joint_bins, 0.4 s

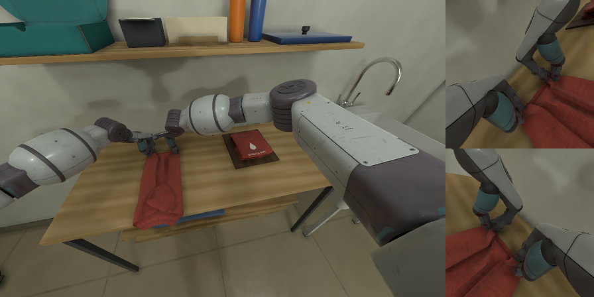R joints 114 17 -108 76 -118 47 -124, 876 76 23, -5 -1 -100, 95 32 -5, 2, tips 21 42 154, 30 63 155, 6 65 155. L joints 95 42 -77 80 66 -51 14, 884 207 23, -4 3 -100, -90 44 5, 0, tips 23 -52 150, 30 -71 154, 6 -68 152. Torso joints 434. Base. Camera 217 -23 594, 71 -20 -68, -27 -96 0

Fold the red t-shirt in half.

128 128 128 128 128 128 128 0 131 152 119 127 112 121 129 124 125 128 128 128 128 128 128 128 0 128 127 128 128 129 128 128 130 128 128 128 128 128
